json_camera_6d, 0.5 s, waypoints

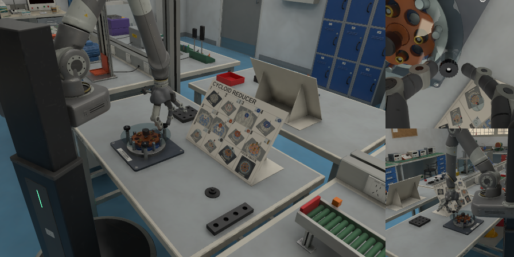R -126 -25 1323, 3 89 45, 52 -40 76, 35, tips 0 -30 176, 30 122 159, 0 28 178, -30 125 157. Base. Camera 722, 2 -87 -48
{"arm": {"position": [-0.126, -0.025, 1.323], "rotation": [-0.856, -0.209, 0.472, 0.516, -0.403, 0.756], "gripper": 0.035, "thumb": [0.000, -0.030, 0.176], "index": [0.030, 0.122, 0.159], "middle": [0.000, 0.028, 0.178], "ring": [-0.030, 0.125, 0.157]}, "base": [0.000, 0.000, 0.000]}

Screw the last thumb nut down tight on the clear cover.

{"arm": {"position": [-0.126, -0.024, 1.323], "rotation": [-0.916, 0.178, -0.360, -0.401, -0.449, 0.799], "gripper": 0.011, "thumb": [0.000, -0.021, 0.174], "index": [0.030, 0.123, 0.159], "middle": [0.000, 0.015, 0.175], "ring": [-0.030, 0.120, 0.161]}, "base": [0.000, 0.000, 0.001]}
